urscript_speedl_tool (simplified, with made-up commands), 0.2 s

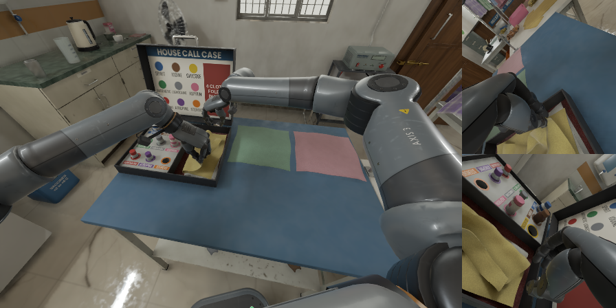R -65 417 591, 3 98 20, -95 -3 30, 31, tips 16 23 124, 26 71 125, 6 71 125, -13 40 67. L -105 421 390, 2 100 9, -100 1 8, 0, tips 16 -42 124, 24 -50 125, 6 -48 124, -14 -42 57. Base. Head -11 46. Camera 519, 0 72 70, 100 0 0

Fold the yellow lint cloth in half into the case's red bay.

right: speedl(in_tool([0.000, 0.000, 0.000, 0.00, 0.00, 0.00]), a=5)
right: rq_move(173)
right: set_thumb([0.000, 0.000, 0.000])
right: set_index([0.000, 0.000, 0.000])
right: set_middle([0.000, 0.000, 0.000])
right: set_ring([0.000, 0.000, 0.000])
left: speedl(in_tool([0.029, -0.036, 0.036, 0.00, 0.00, 0.00]), a=5)
left: rq_move(255)
left: set_thumb([0.000, 0.000, 0.000])
left: set_index([0.000, 0.000, 0.000])
left: set_middle([0.000, 0.000, 0.000])
left: set_ring([0.000, 0.000, 0.000])
set_base([0.000, 0.000, 0.00])
set_head([0.00, 0.00])
